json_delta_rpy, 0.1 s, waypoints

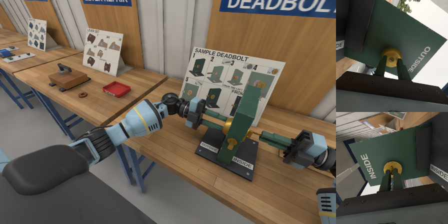R 579 -73 139, 1 100 -1, 0 -1 -100, 8. L 566 63 141, -2 -100 0, 22 0 97, 28. Base. Camera 172 44 491, 65 39 -65, 52 -86 0

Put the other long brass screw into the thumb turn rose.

{"right": {"position": {"x": -0.2, "y": 1.2, "z": 0.0}, "rotation": {"roll": 0.0, "pitch": 0.4, "yaw": 0.1}, "grip": 0.00}, "left": {"position": {"x": 0.0, "y": -0.7, "z": 0.0}, "rotation": {"roll": -0.4, "pitch": -0.3, "yaw": 0.0}}, "base": {"forward": 0.6, "left": -0.1, "turn_left": 0.0}}
